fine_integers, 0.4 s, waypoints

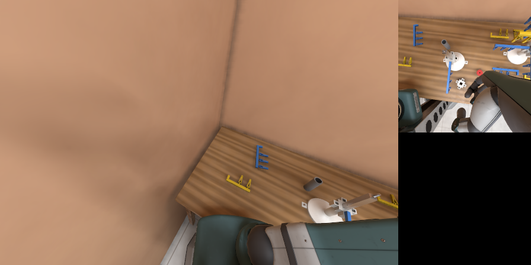R 75 -416 370, -33 77 -55, 41 -41 -82, 15, tips 17 26 106, 17 68 108, 6 43 74. Base. Head 8 46. Camera 19 184 719, 68 9 -72, 13 -99 0
7525,-41552,37038,-20498,-6640,1095,1494,1662,2561,10594,1713,6795,10756,640,4314,7393,0,0,0,1330,8103

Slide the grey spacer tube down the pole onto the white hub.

7646,-41571,36995,-20464,-6618,1085,2104,1762,1911,11544,1513,7695,11806,642,4353,7345,-3,0,2,1330,8103
